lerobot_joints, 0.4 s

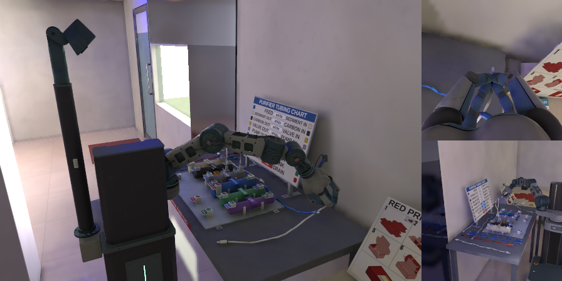R joints 103 35 50 54 -26 39 99, -363 -685 140, -15 -61 -78, -85 48 -21, 5, tips 0 -9 158, 10 0 159, 0 14 156, -14 0 157. Torso joints 572. Base. Camera -1116 132 728, 87 -38 -32, -41 -91 -2
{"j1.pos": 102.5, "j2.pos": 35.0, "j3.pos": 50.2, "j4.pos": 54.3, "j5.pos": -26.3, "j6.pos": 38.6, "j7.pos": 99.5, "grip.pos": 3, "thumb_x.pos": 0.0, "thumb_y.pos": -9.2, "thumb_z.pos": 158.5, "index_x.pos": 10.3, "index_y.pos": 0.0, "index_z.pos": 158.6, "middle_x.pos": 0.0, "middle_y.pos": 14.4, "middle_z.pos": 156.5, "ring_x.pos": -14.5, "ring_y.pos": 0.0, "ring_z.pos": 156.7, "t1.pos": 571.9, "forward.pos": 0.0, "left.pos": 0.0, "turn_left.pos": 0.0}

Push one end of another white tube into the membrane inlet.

{"j1.pos": 93.8, "j2.pos": 43.8, "j3.pos": 34.0, "j4.pos": 61.3, "j5.pos": -14.6, "j6.pos": 46.1, "j7.pos": 80.8, "grip.pos": 0, "thumb_x.pos": 0.0, "thumb_y.pos": -1.0, "thumb_z.pos": 154.4, "index_x.pos": -0.9, "index_y.pos": 0.0, "index_z.pos": 152.6, "middle_x.pos": 0.0, "middle_y.pos": 8.2, "middle_z.pos": 153.7, "ring_x.pos": -8.1, "ring_y.pos": 0.0, "ring_z.pos": 153.8, "t1.pos": 571.8, "forward.pos": -0.2, "left.pos": 0.0, "turn_left.pos": 0.0}
